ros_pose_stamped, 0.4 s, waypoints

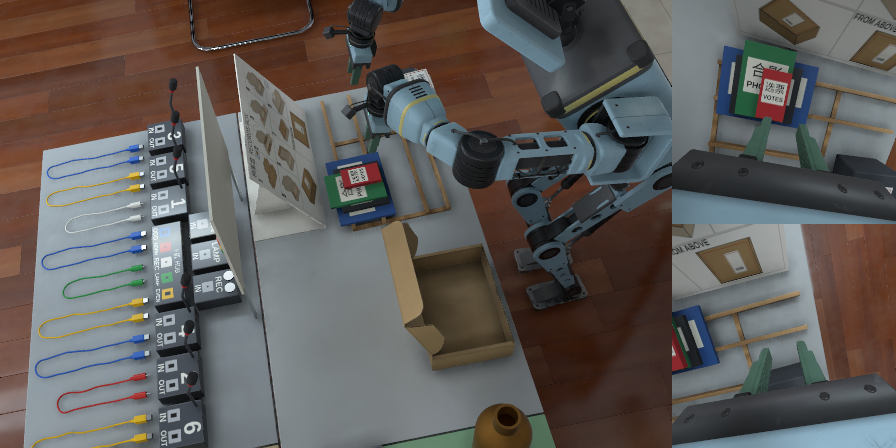R 592 -252 926, 23 -1 -97, -1 -100 1, 36. L 593 -8 927, 23 0 -97, 0 -100 0, 36. Base. Camera 747 1209 2407, -1 -56 -83, -98 17 -10
right_pose: {position: {x: 0.5924, y: -0.2521, z: 0.9265}, orientation: {x: 0.993, y: -0.004, z: 0.116, w: 0.005}}
right_gripper: {position: 0.0357}
left_pose: {position: {x: 0.5931, y: -0.0082, z: 0.9265}, orientation: {x: 0.993, y: 0.001, z: 0.116, w: 0.000}}
left_gripper: {position: 0.0356}
base: {forward: 0.0000, left: 0.0000, turn_left: 0.000}

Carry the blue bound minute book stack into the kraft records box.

right_pose: {position: {x: 0.5925, y: -0.2519, z: 0.9266}, orientation: {x: 0.993, y: -0.004, z: 0.116, w: 0.006}}
left_pose: {position: {x: 0.5931, y: -0.0079, z: 0.9265}, orientation: {x: 0.993, y: 0.001, z: 0.116, w: 0.001}}
base: {forward: -0.0009, left: 0.0613, turn_left: 0.000}
